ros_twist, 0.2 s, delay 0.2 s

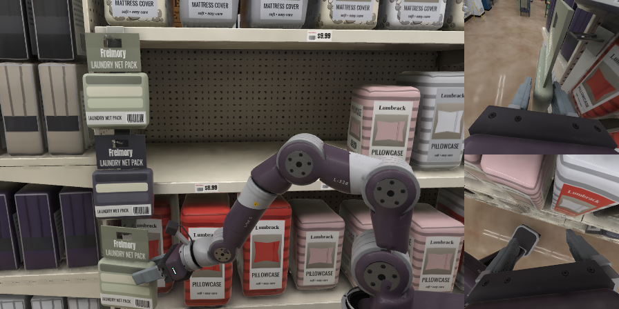R 361 -219 271, 27 24 -93, 66 -75 0, 94. L 119 710 202, 1 91 -42, 100 -2 -1, 40. Camera -589 373 685, 96 16 -24, 17 -99 0

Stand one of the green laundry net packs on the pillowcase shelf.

right_twist: {linear: {x: 0.000, y: 0.000, z: 0.000}, angular: {x: 0.00, y: 0.00, z: 0.00}}
right_gripper: {position: 0.094}
left_twist: {linear: {x: 0.000, y: 0.000, z: 0.000}, angular: {x: 0.00, y: 0.00, z: 0.00}}
left_gripper: {position: 0.034}
